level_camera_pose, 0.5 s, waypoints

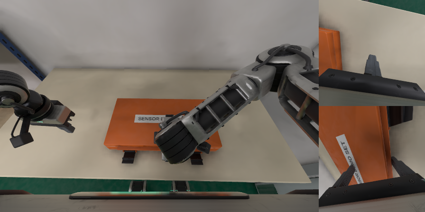R 31 407 163, 1 91 42, -2 42 -91, 105. L -317 385 179, 1 100 3, -100 0 7, 0. Base. Head 0 54. Camera 466, 0 81 59, 100 0 0
R508602291501591542498542409105 L421596295501600503400500507000 B500500500 E500500

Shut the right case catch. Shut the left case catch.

R508603291501591542498542409104 L421596295500600500400500502000
